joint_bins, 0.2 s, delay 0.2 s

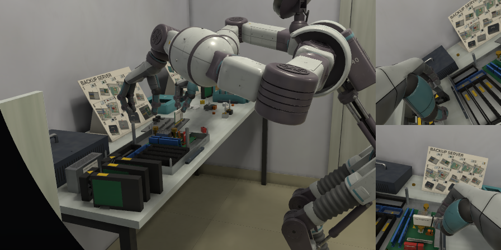R joints 134 28 -104 131 46 -80 129, 613 96 926, 12 35 -93, 98 -20 5, 0, tips 21 49 152, 25 69 154, 8 56 79. L joints 143 93 -95 127 77 -71 35, 590 459 1016, 0 0 -100, -100 1 0, 63, tips 22 -17 153, 30 -99 154, 6 -100 154. Torso joints 338. Base. Camera -33 1528 1325, 38 -88 -29, -92 -39 -4

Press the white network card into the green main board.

123 124 122 126 120 127 132 0 128 128 128 128 128 128 128 128 128 128 129 128 128 128 129 127 134 128 128 128 128 128 128 128 128 128 128 128 128 128
